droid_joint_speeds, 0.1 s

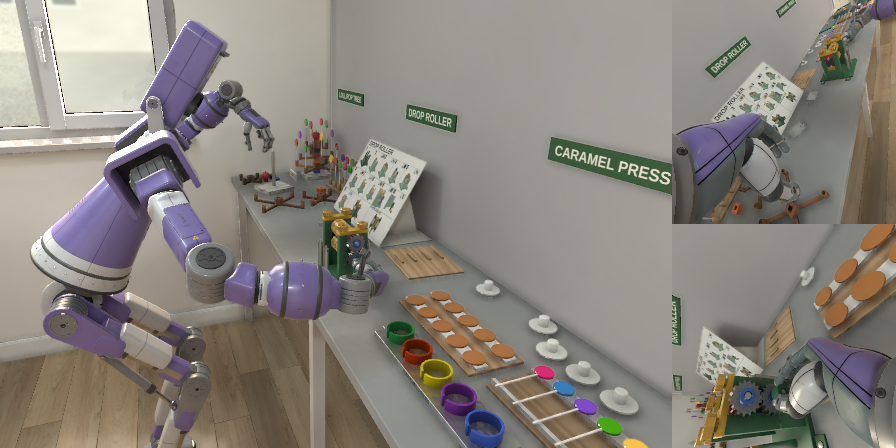R joints 57 64 -24 65 143 -68 20, 538 -360 86, 0 100 0, 89 0 -45, 12, tips 14 32 124, 24 58 125, 5 62 125, -10 43 56. L joints 68 78 4 112 102 -94 -10, 422 347 251, 0 1 -100, -77 64 0, 46, tips 15 -16 125, 24 -77 125, 6 -78 125, -10 -40 66. Torso joints 331. Base. Camera 112 -1348 592, 32 88 -35, 94 -34 1

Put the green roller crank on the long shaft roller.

[0.00, 0.00, 0.00, -0.01, 0.00, -0.01, 0.00, 0.88, 0.001, -0.052, 0.011, 0.010, 0.031, 0.000, 0.003, 0.040, 0.010, 0.000, 0.000, 0.000, 0.01, 0.00, -0.01, 0.01, 0.00, 0.00, 0.01, 0.52, 0.000, 0.000, 0.000, 0.000, 0.000, 0.000, 0.000, 0.000, 0.000, 0.000, 0.000, 0.000, 0.000, 0.000, 0.000, 0.00]
